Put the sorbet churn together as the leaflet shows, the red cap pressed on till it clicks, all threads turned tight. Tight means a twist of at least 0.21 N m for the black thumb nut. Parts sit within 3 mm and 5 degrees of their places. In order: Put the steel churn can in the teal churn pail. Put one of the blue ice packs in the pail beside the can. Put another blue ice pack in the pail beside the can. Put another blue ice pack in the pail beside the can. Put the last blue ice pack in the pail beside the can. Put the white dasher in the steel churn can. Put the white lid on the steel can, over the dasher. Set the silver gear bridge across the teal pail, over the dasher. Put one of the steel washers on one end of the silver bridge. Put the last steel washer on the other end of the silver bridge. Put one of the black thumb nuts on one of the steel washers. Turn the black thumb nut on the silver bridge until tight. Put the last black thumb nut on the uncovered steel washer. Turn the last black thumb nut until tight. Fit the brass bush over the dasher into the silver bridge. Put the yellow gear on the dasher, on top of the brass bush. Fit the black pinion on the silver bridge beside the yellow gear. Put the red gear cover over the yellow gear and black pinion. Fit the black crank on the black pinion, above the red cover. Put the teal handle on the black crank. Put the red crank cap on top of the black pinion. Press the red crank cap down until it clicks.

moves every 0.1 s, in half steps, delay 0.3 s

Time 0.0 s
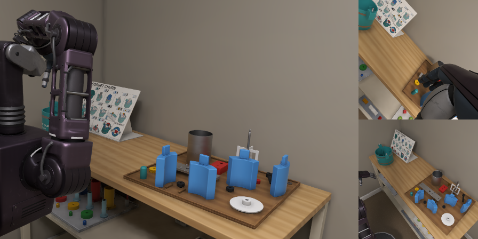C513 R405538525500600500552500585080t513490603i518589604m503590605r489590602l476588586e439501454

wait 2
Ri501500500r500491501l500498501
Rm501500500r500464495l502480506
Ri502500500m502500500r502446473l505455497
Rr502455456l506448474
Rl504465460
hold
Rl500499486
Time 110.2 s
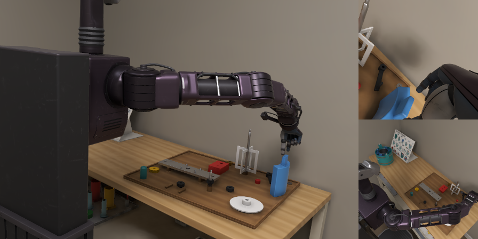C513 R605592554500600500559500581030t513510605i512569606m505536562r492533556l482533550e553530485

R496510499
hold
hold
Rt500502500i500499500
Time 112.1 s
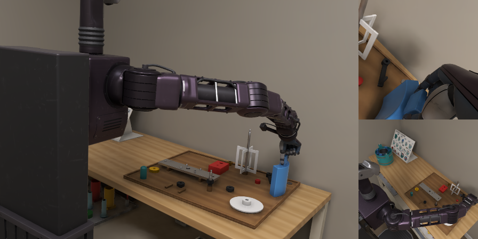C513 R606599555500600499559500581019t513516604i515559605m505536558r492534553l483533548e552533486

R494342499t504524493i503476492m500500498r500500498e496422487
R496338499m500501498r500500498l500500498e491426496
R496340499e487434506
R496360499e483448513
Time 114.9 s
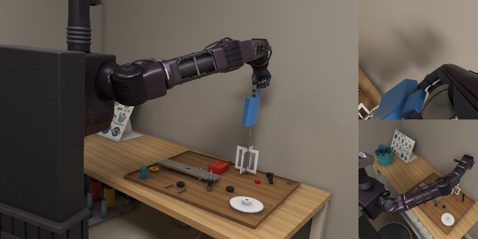C513 R570543603500600499542500591019t516516604i516559606m505538552r491536547l482535543e526506527

B504513517
B504507511
B509513521
B517524538
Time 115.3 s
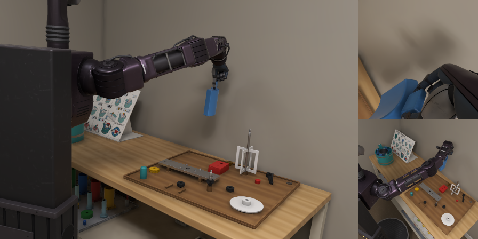C513 R540543631501600499530500595019t516516604i516559606m505538552r491536547l482535543e511507546

B524534554
B528540563
B529543567
B527542564
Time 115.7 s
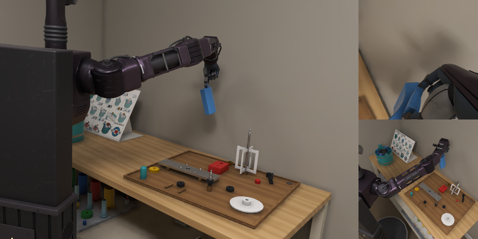C513 R526543645500600500522500597019t515516604i515559606m505538552r491536547l482535543e497506565

B524536557
B519528545
B512517528
hold
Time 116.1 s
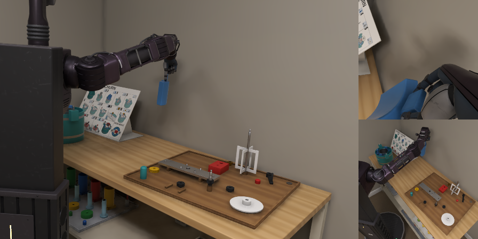C513 R478543683500600499503501600019t516516604i516559606m505538552r491536547l482535543e469506595

hold
hold
hold
R487498502500500500500
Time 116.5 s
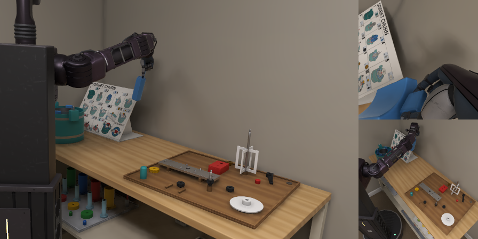C513 R459543693501600500496500600019t517516604i516559606m505538552r491536547l482535543e460506602

hold
hold
hold
hold
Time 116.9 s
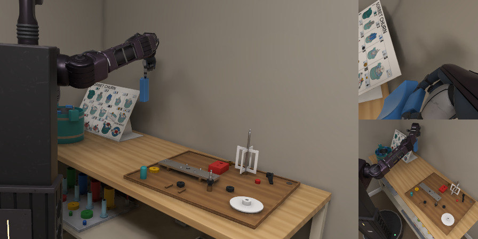C513 R460543692500600500496500600019t516516604i516559606m505538552r491536547l482535543e460507602

hold
hold
R466498496500502500500
R436502494
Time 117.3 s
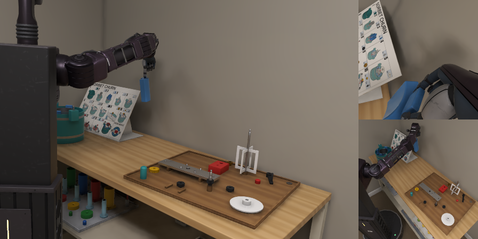C513 R461543692500600500497500600019t516516604i516559606m505538552r491536547l482535543e460507602

R394506492500504500500
R365508490502506500500e477472504
R347510491502508500500e458472516
R343510490500508500500e446484524
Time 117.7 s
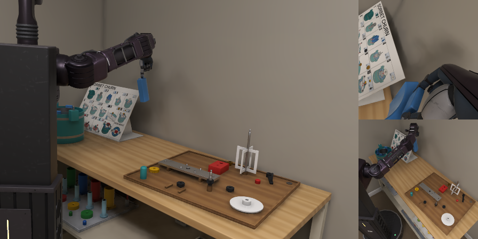C513 R453544692500600500498500600019t516516604i516559606m505538552r491536547l482535543e460505602

R345510491500508502500e435490530
R345512493500506502500e421490532
R343512492502506502500e406486531
R343512490502506500500
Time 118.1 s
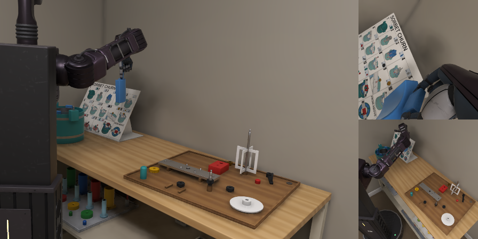C513 R424547691500600500503500600019t516516604i516559606m505538552r491536547l482535543e450501606

R349512491502508500500
R361516492500506500500
R400530493500504502500e427532521
R440538495
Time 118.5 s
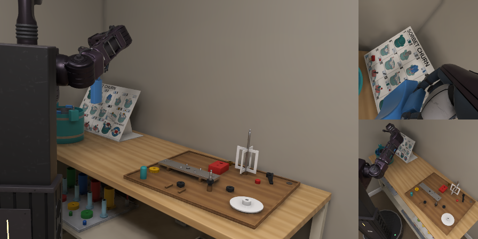C513 R394550690499600501507499600019t516516604i516559606m505538552r491536547l482535543e430499612

R478530496
hold
R499498496
hold
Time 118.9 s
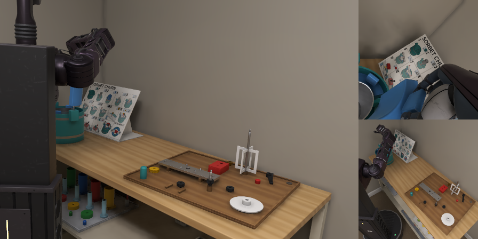C513 R376557689499600500510500600019t516516604i516559606m505538552r491536547l482535543e420505615

hold
R498504500502494511500
R498508502502490523500
R500506502502492521500
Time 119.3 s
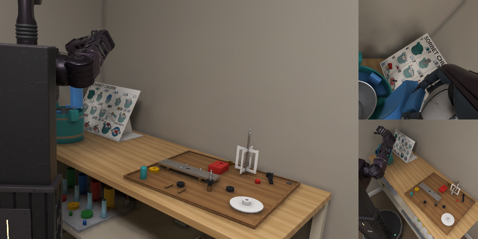C513 R376557689499600501510500600019t516516604i516559606m505538552r491536547l482535543e420505615

R500498500500496510500
hold
R497496495
hold
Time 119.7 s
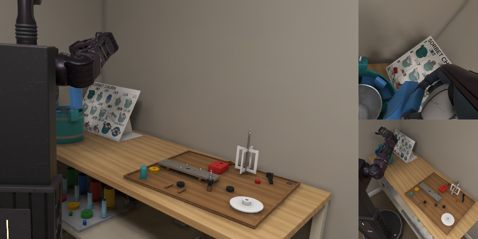C513 R376559690488599501505499600019t516516604i516559606m505538552r491536547l482535543e425507615

R499502496501500496500
R497510495502500492500
R495518495502500492500
R496518497
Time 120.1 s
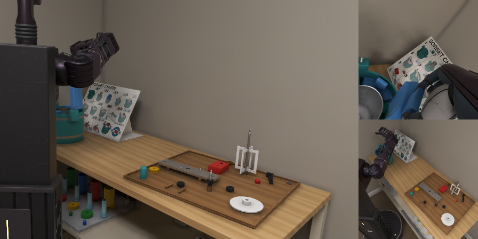C513 R376559690488599501505500600019t516516604i516559606m505538552r491536547l482535543e425507615

R498530498500500498500
R499556496
R499578496
R501588496e492540509
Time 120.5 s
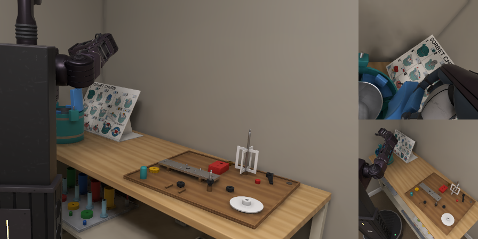C513 R375563690492600501505499600019t516516604i516559606m505538552r491536547l482535543e424509616

R503590496
R501588496e497558507
R501578496e499560506
R500562498
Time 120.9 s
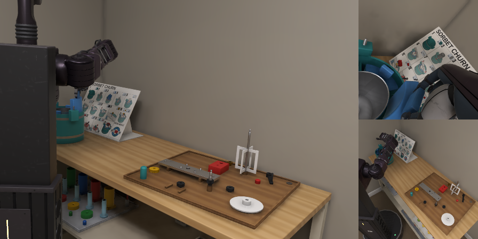C513 R376579690492600501505499600019t516516604i516559606m505538552r491536547l482535543e423517617

R498542498
R497526495
R499514496
R498510498
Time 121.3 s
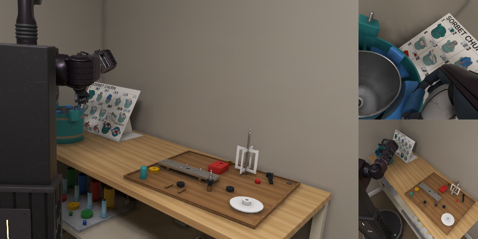C513 R376594690492600501505499600019t516516604i516559606m505538552r491536547l482535543e422527618

R498506498
hold
Re506516499
hold
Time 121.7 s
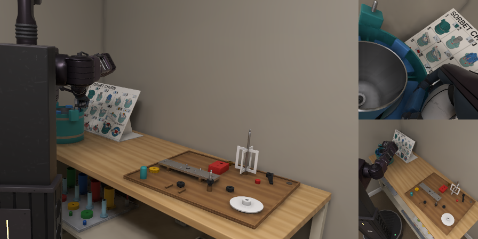C513 R376597690492600501505499600019t516516604i516559606m505538552r491536547l482535543e421529618

hold
hold
R498502498t501518496i500481494
Rt500506499i499494499
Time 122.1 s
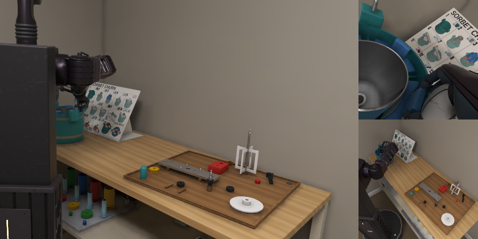C513 R376597689492600501505499600019t516516604i516559606m505538552r491536547l482535543e422531618

Rt500499500i500501500
Rt500497500i501503500
Rt501495500i502505500
Rt499496500i500506500m500499504r500500503l500499503
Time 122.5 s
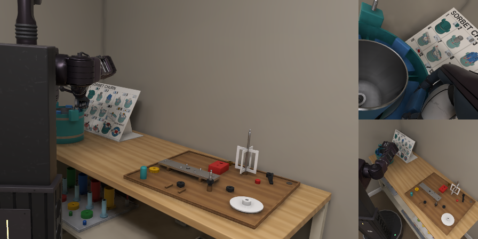C513 R376598689492600502505499600021t515515604i514560606m505538552r491536547l482535543e422531618

Rt498498500i498505500m500500505r500499503
Rt498501500i498502500m500501506r500498506l501498505
R498492498i498500500m500500505l500499502
R498470498t499501500m500500504r500500503
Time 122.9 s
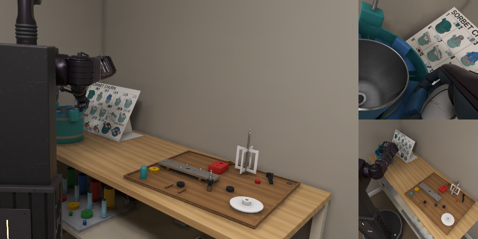C513 R376598689492600501505499600028t515511604i515566606m505537555r491536549l481534545e422531618

R498444498t499501500m500499504r500500502l500500501
R498430498r500500502
R498434498
R496456497l501500501
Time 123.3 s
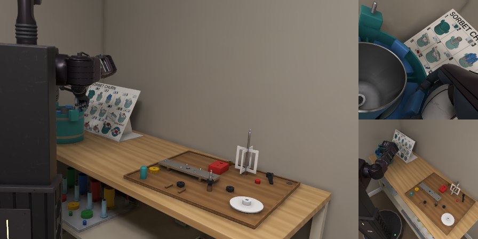C513 R376593689492600502505499600027t513512604i513566606m505537561r491534553l481533547e423528618

Rr500500501l501500501
Rl500500501
Rl500500502
hold
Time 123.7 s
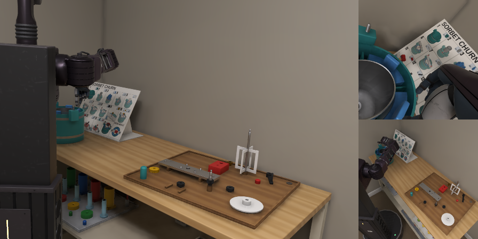C513 R376584689492600502505499600026t513512604i513566606m505537562r491534555l482533548e425523618

hold
hold
R500500498
hold
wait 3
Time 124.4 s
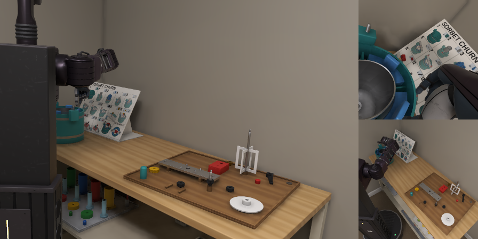C513 R376584689492600501505499600026t513512604i513566606m505537562r492534556l482533550e425523618

Rt500498500i500504500m500500503
Rt500491501i502511501m499504519
Rt500483500i504518499m499520535
Rt500480499i505518498m500546538
Rt500485498i506513498m501545525
Rm501536508
Rt500497499
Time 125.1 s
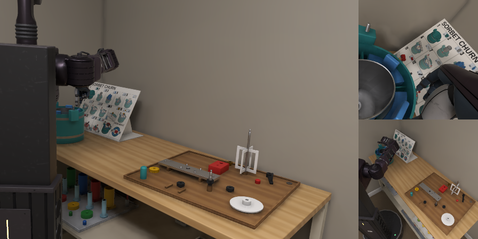C513 R376584689492600501505499600048t513501605i515579606m504545589r492534556l482533550e425524618

hold
hold
hold
R498488500t500514501i500491501m500489500
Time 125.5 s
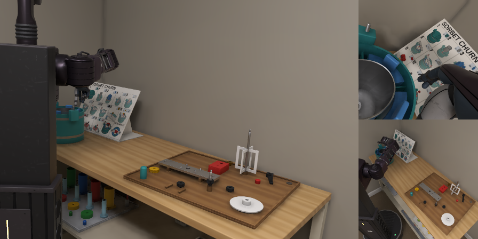C513 R376584689492600501505499600080t513490603i520589604m505588605r492534556l482533550e425524618

R498480498t500517501i500488501m500487500
R498482498i500487501m500487501
Rt500512500i500489500m500487500
Rt500514500i500489500m500488500
Rt500515500i500490500m500488500
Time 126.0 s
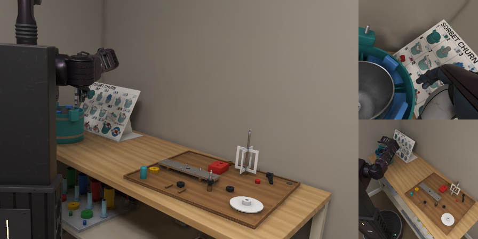C513 R376582690492600501505499600063t513503604i520579606m505579605r492534556l482533550e425522618

Rt500512500i500489500m500488500
Rt500503500i500488500m500490500 B499499499
Rt500502500i500494500m500495500 B496494494
Rt500499500m500499500 B489485485
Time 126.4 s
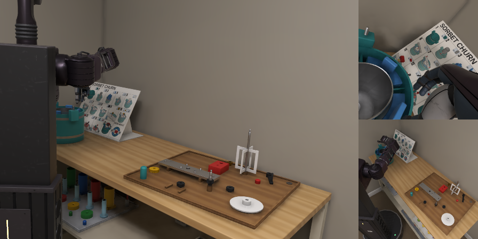C513 R376582690492600501505499600035t513518604i520566606m505565605r492534556l482533550e425522618

Rt501507499i499497499m500497499r500500499l500500499 B481474475
Rt500501500i500498500m500499500r500499500l501500500 B473465466
Rt501508498i499493499m500495499r500500499l500500499 B468457458
Rt500499500i500499500m501500500r500500501l501500500 B464452453
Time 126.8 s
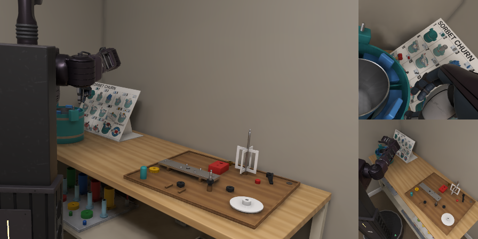C513 R384582688493600501508499600025t513521604i520559606m505558605r492534556l482533550e436522612

B461449449
Rt499497501l500500501 B459449448
B460450449
B464453453
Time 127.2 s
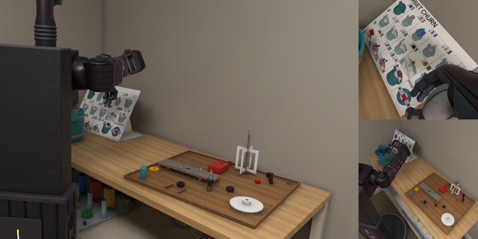C513 R426582672492600503520499598016t513526604i520554605m505555605r492534555l482533550e468522590

Rr500500499 B469459459
B474466466
B481475475
B489485485
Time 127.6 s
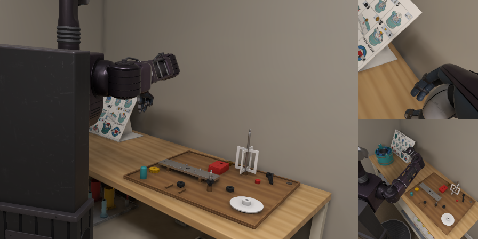C513 R470581648493600504534499594020t513523604i520555605m506556605r492534556l482533550e498522563

B496494494
hold
hold
hold
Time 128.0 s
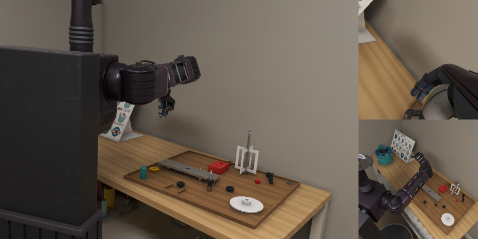C513 R488581636493600505540499591020t512523604i520555605m506556605r492534555l482533550e507522552

hold
hold
hold
hold
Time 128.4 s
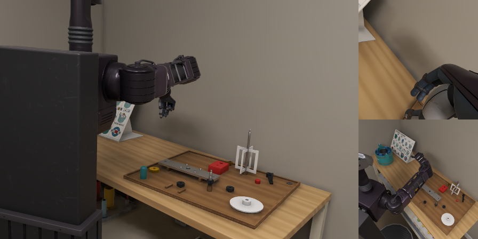C513 R488582637493600504540499592020t512523604i520555605m506556605r492534555l482533550e508522552

R523498488
R556494474
R594490457498502498500
R618490447e580488444
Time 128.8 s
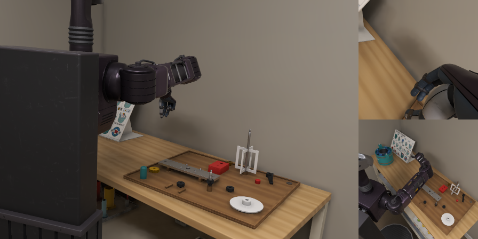C513 R488582636493600504540499592020t512523604i520555605m506556605r492534555l482533550e509522551

R631490442498502498500e582486434
R634490440498502498500e577490429
R634488438497502495500e569494428
R638488437e563500429
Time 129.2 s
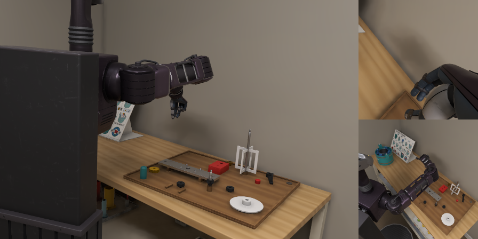C513 R507580628494600504541499591020t512523604i520555605m506556605r492534555l482533550e524520541

R638488439497500495500e554506429
R638490439e545506433
R638490439497502495500
R636488441
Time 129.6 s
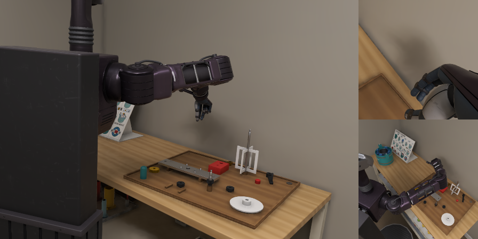C513 R535578617496600503542499591020t512523604i520555605m506556605r492534555l482533550e536520527

R634488440499502496500
R625492445499502496500
R596500455
R563510471
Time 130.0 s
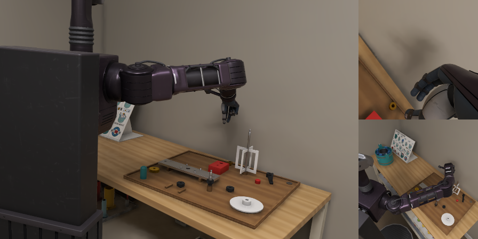C513 R562577605498600501543500590020t512523604i520555605m506556605r492534555l482533550e543522517

R529510485
hold
hold
hold
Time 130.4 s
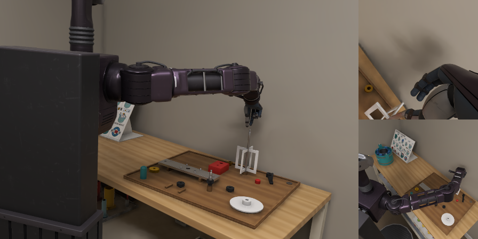C513 R580577598500600501543500590020t512523604i520555605m506556605r492534555l482533550e544526515

hold
hold
R496498499
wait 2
R494514499
R494532501
R494546501
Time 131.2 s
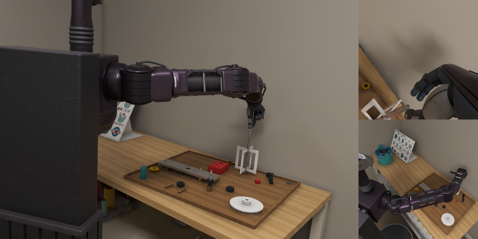C513 R580578597500600501543499590020t512523604i520555605m506556605r492534555l482533550e544526515

R496548499
R496544497e497514507
R496538497
R496522499
